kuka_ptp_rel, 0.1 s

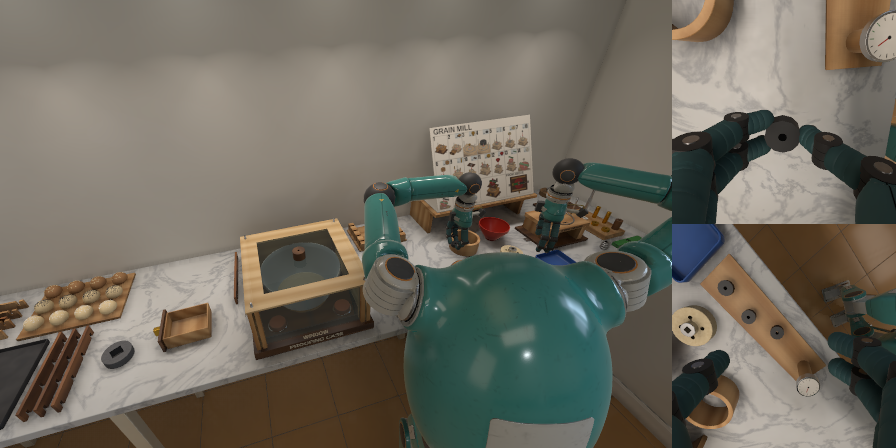R joints 95 92 -68 126 110 -92 -103, 345 -289 1065, -1 0 -100, -94 35 1, 78, tips 0 -53 146, 12 42 147, -12 44 147. L joints 103 25 -75 85 -85 90 -90, 434 -60 992, 1 0 -100, -99 -16 -1, 19, tips 0 19 145, 12 -16 146, -12 -17 146. Torso joints 479. Base. Camera -461 334 1687, 83 3 -56, 1 -100 -4

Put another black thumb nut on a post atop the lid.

R: PTP_REL {A1 -2.21, A2 -1.94, A3 -1.21, A4 0.25, A5 -3.30, A6 2.39, A7 3.84}
R: GRIP(59.7)
R: SET_thumb({thumb_x 0.0, thumb_y 2.2, thumb_z 0.0})
R: SET_index({index_x 0.0, index_y -3.7, index_z 0.0})
R: SET_middle({middle_x 0.0, middle_y -3.6, middle_z 0.0})
L: PTP_REL {A1 -0.52, A2 2.82, A3 0.71, A4 4.76, A5 0.68, A6 0.03, A7 1.89}
L: GRIP(4.2)
